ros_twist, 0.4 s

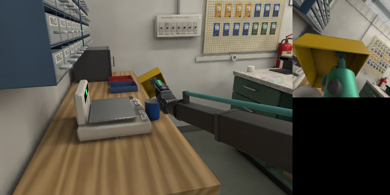R 624 856 231, 47 71 53, 25 -68 69, 0. Camera -185 364 438, 79 52 -32, 54 -84 -2

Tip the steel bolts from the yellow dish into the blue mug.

twist: {linear: {x: -0.054, y: -0.018, z: 0.060}, angular: {x: -0.20, y: 0.08, z: 0.00}}
gripper: {position: 0.000}
